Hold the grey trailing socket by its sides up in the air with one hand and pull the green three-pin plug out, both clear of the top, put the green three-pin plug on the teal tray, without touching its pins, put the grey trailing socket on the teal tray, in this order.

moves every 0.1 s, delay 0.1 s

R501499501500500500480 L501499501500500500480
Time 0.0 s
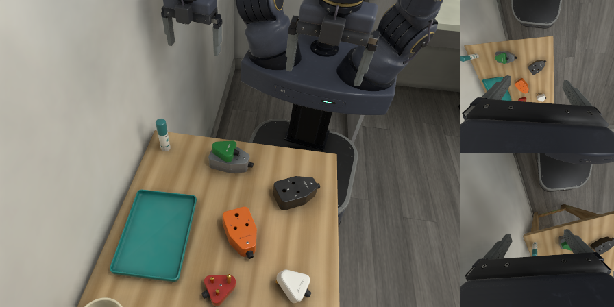C549 R481624443500600500594500465110e498544517 L544599383500600500594500465110e604548433

R502499497500503500500 L499502502501498501500
R504500491501507499500 L496507503504495502500
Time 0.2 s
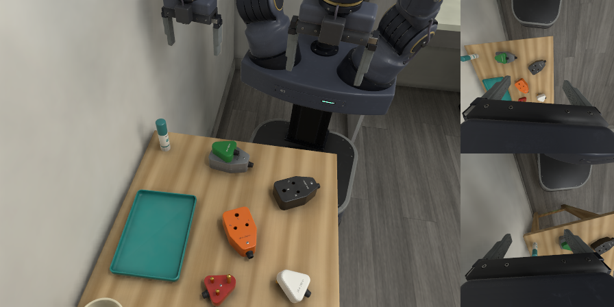C549 R481624443500600500594500465110e498544517 L544598384500600500594500465110e604548433

R507501484502511497500 L493514504507491503500
R508501478502515496500 L490519504509487504500
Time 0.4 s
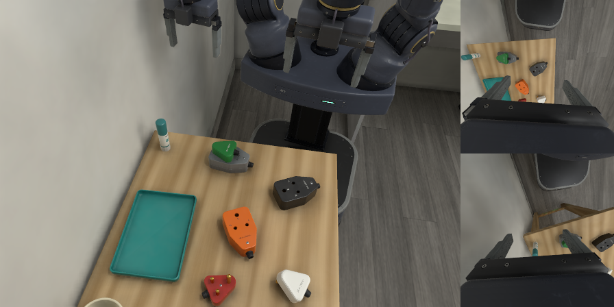C549 R482624441501600501591499459097e497544515 L543601384498600504595503469103e604549433

R510501474502519495500 L487523507512483506500
R511501472503520495500 L484528508514480507500
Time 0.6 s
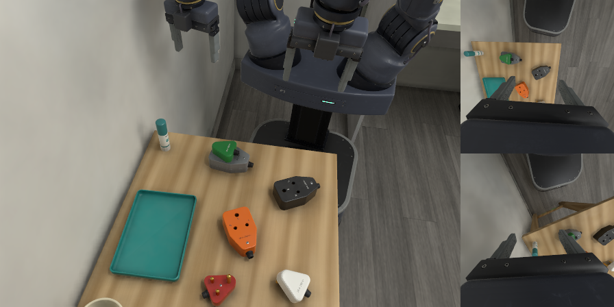C549 R483624436505600502585497448090e495544510 L540605385494599510598508480090e603550431

R511501471503520495500 L482531509515479508500
R511500471503520495500 L481532509516477508500
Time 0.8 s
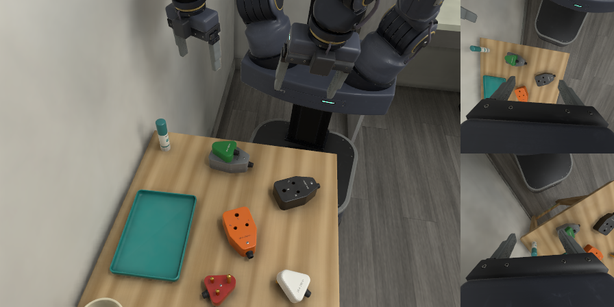C549 R485625430509600504577496436090e493545504 L536611387487597520599514496090e602551429

R511500471503520496500 L481531509517477509500
R511501472503520496500 L480531508517477509500
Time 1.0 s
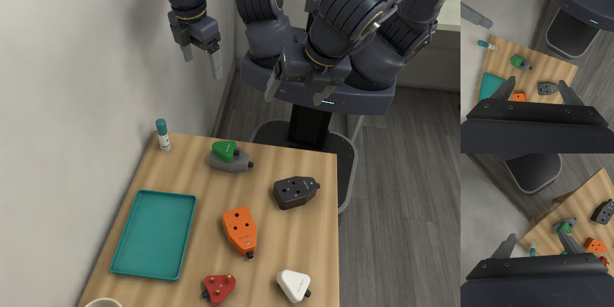C549 R488625423513599505566495425090e491546497 L532618388478593528597519515090e602552426

R511501472502520495500 L480531507516477508500
R511501471502520495500 L479531507517477508500
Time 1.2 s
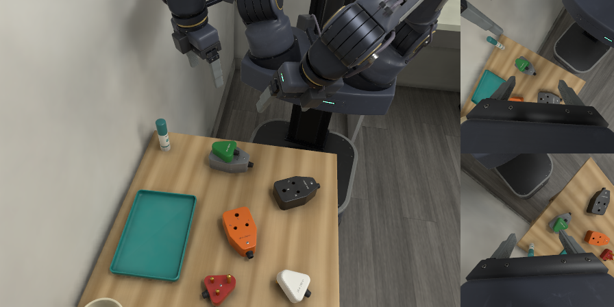C549 R490625417517598505554495416090e490547491 L528625390467588534592522533090e602554423

R510501471502520495500 L479530507517477509500
R511501470503521495500 L480531506517476509500
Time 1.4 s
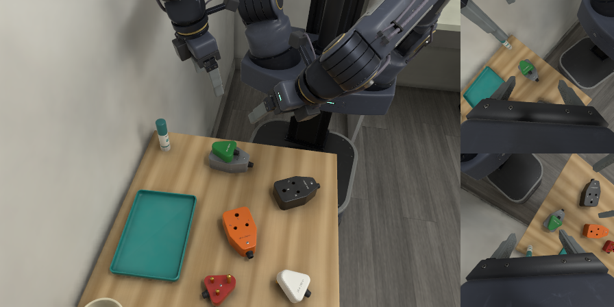C549 R492626411521598504541495409090e489549486 L523632391456581538583522551090e602556421

R511500471503520495500 L480531505516476508500
R511500471502520495500 L480531505516477508500
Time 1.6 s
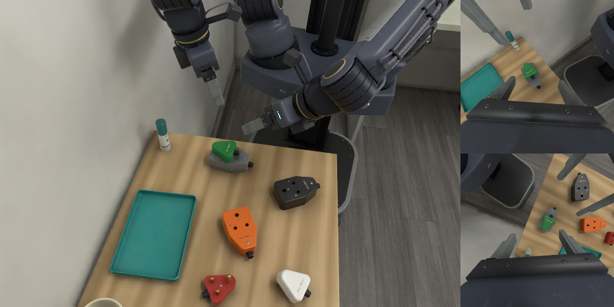C549 R493626406524597503531496405090e489550480 L520637392447575539575520563090e603558417

R510501470502520495500 L480530505516478508500
R510501470503521496500 L482528504515479508500
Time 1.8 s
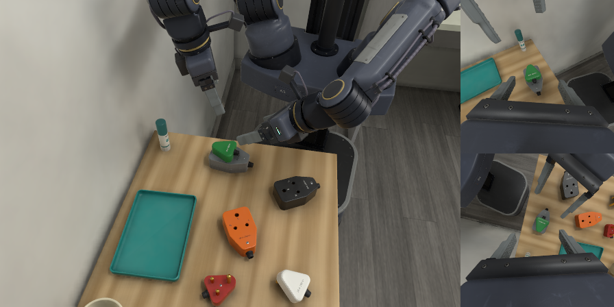C549 R496626398529596501512497401090e489552475 L514645393434565537559514580090e603561414

R510501472503519496500 L485523503512481507500
R509500475502517496500 L488519503510484506500
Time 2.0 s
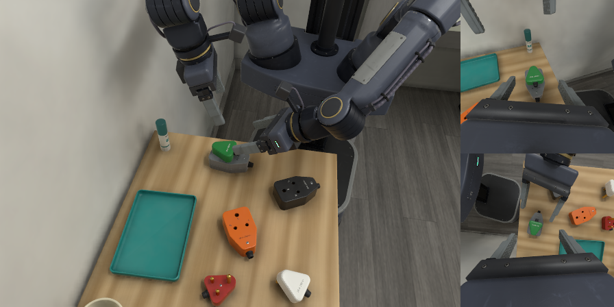C549 R498626392532595499498500400090e490554470 L511651393426558533546508589090e603565410

R508500480501514496500 L490515502508488505500
R506500485501510498500 L493511501506492503500
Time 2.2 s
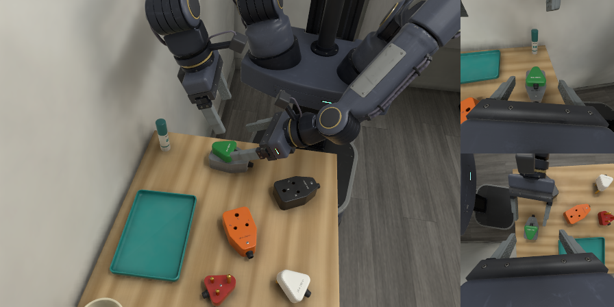C549 R500627387534594497486502401090e490556466 L508655394420553529536503593090e604569406

R503500492500506499500 L497505502503496501500
R501499497 L499501502501498501500
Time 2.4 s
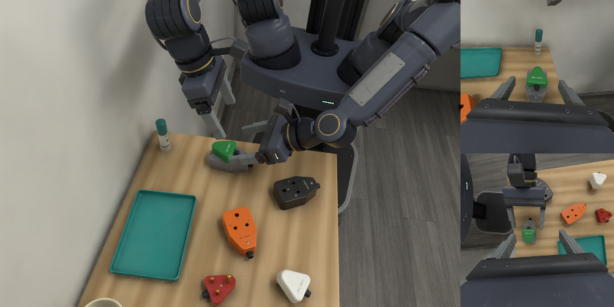C549 R501627384535593496481503402090e491557464 L507657394418551527532501595090e605572403

hold
R501499501500500500500 L501500500
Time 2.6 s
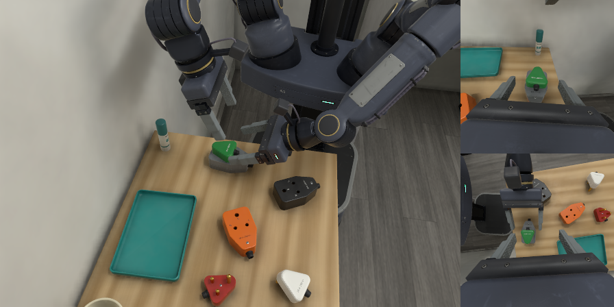C549 R501627383535593495478503402090e491557463 L506657394417550526530500595090e605572403

hold
L497504502
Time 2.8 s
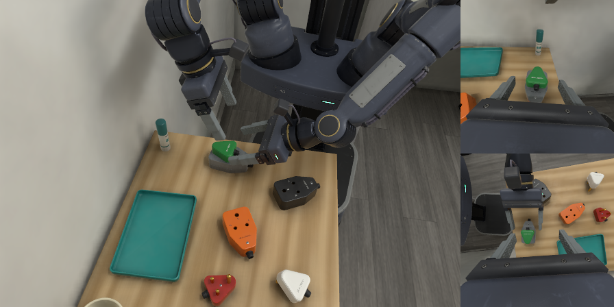C549 R501627383535593495478503402090e491557463 L507657394417550526530500595090e605572403

L492511504
L487518505
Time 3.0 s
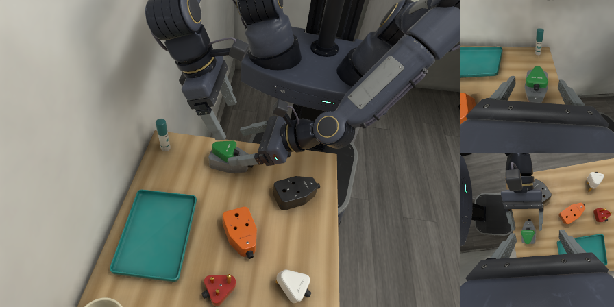C549 R501627384535593495478503402090e491557463 L506658394417550526530500595090e605573402

L484524506
L484525506
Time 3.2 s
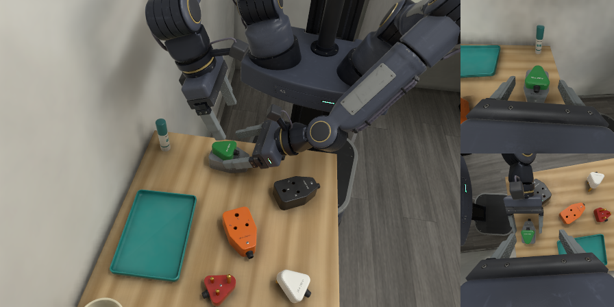C549 R501627384535593495478503402090e491557463 L502663395417550526530500595090e603576401

L487521505500500500488
L490516504
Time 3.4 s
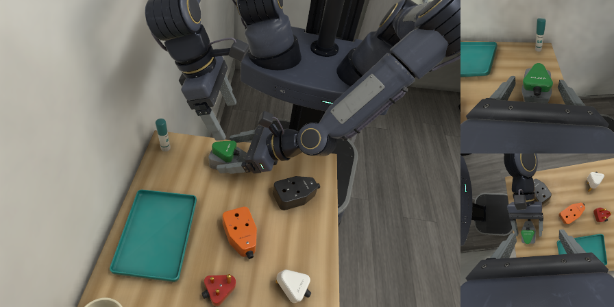C549 R501627383535593495478503402090e491557463 L499668396417550526530500595090e599581398

L492512503
L496506502
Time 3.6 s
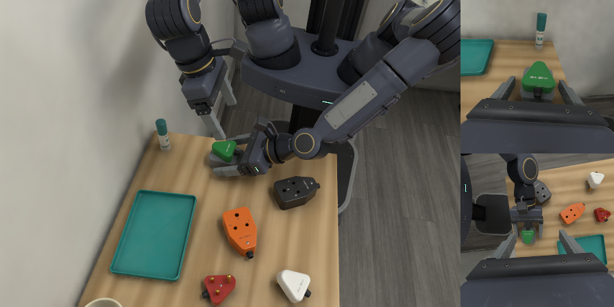C549 R501627384535593495479503402090e491557463 L497671397417550526530500595085e597584397

hold
L501500501
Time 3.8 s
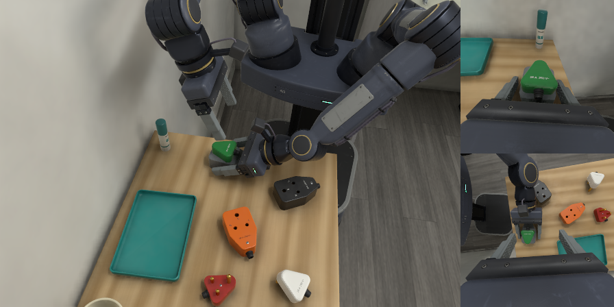C549 R501627384535593495479503402090e491557463 L496673397417550526530500595078e596586396

L501500501500500500460
L500499501500500500460
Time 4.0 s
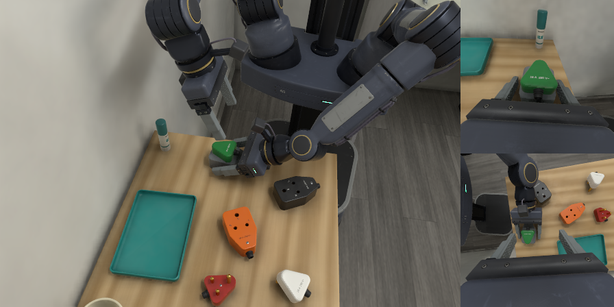C549 R501627384535593495479503402090e491557463 L496673397417550526530500595071e596586396

L500499501500500500460
L500499501500500500490
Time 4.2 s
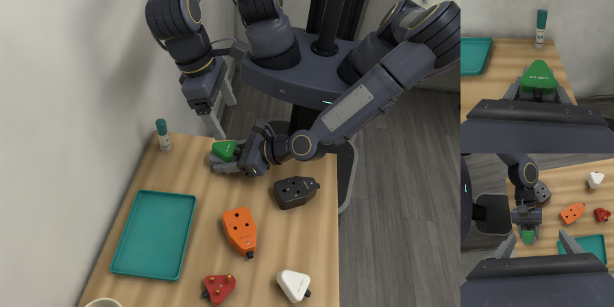C549 R501627384535593495479503402090e491557463 L496673397417550526530500595060e596586396

L501499501500500500490
L501499501500500500490
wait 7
L501498501
hold
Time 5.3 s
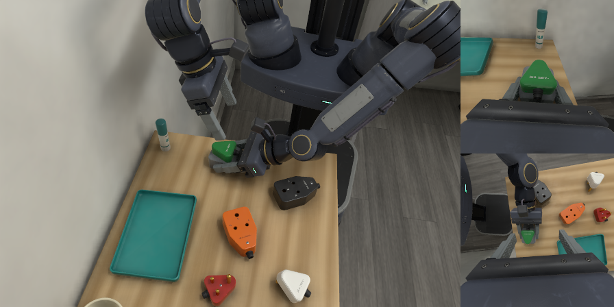C549 R501627384535593495479503402090e491557463 L496673397417550526530500595060e596586396

hold
R501499500500500500482 L501497501
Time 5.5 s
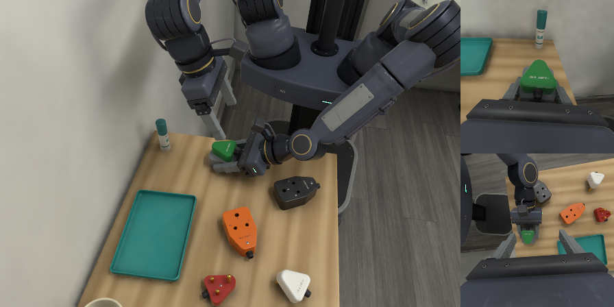C549 R501627384535593495479503402090e491557463 L496673397418550526530500595060e596586396

L501490501
R501500500500501500500 L501481500
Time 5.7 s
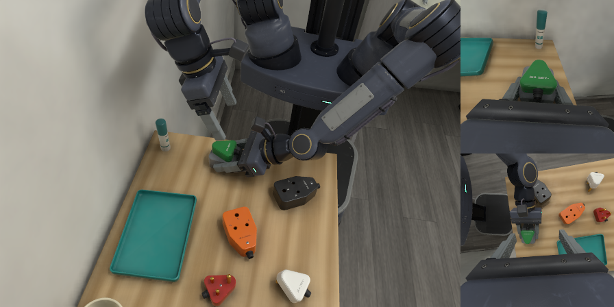C549 R501627383536593495478503402089e491557463 L496672397418550526530500595060e596585397

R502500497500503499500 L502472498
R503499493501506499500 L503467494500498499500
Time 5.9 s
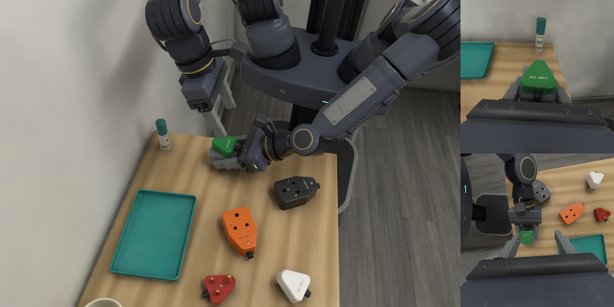C549 R501627383536593495478503403072e491557463 L496668397417550526530500595060e597583398

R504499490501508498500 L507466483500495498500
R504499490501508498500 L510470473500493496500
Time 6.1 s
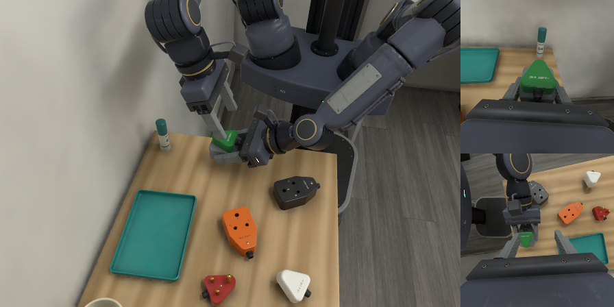C549 R502627381536593494473504404072e491558462 L497660396417551525528499596060e598577401

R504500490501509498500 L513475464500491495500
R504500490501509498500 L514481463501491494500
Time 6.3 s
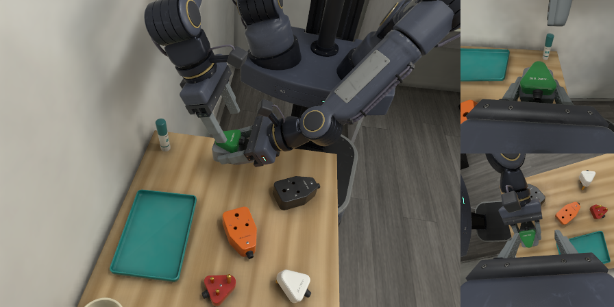C549 R502627379537592492467505406072e492559461 L499655389418553520523498597060e599572405

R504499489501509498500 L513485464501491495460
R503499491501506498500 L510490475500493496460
